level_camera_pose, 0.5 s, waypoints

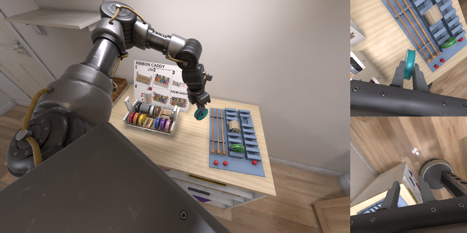R 572 394 -40, 0 100 0, -49 0 -87, 40. L 131 482 453, 29 96 2, 49 -13 -86, 17. Base. Head 40 50. Camera 707, 0 77 64, 100 0 0
R643599240500600500451500413040 L533621363529596502549487414017 B500500500 E500500

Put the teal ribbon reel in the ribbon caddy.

L484611373511599499580490441011
